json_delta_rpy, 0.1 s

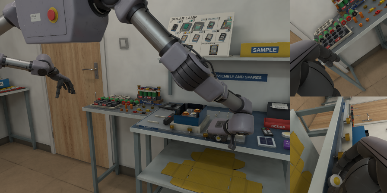R 380 -496 18, 70 1 -71, 15 98 17, 20, tips 14 27 124, 22 63 126, 5 62 125, -11 40 66, -27 38 60. L 274 360 178, 0 0 -100, -100 0 0, 96, tips 15 12 123, 26 -105 124, 5 -106 125, -16 -106 122, -40 -102 103. Base. Camera -596 -663 451, 85 47 -23, 48 -88 -3

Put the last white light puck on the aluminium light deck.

{"right": {"grip": 0.06, "thumb": {"thumb_x": 0.8, "thumb_y": 5.1, "thumb_z": -0.7}, "index": {"index_x": 0.0, "index_y": -4.3, "index_z": 0.0}, "middle": {"middle_x": 0.0, "middle_y": 3.5, "middle_z": -0.8}, "ring": {"ring_x": 0.2, "ring_y": 0.0, "ring_z": -1.1}}}
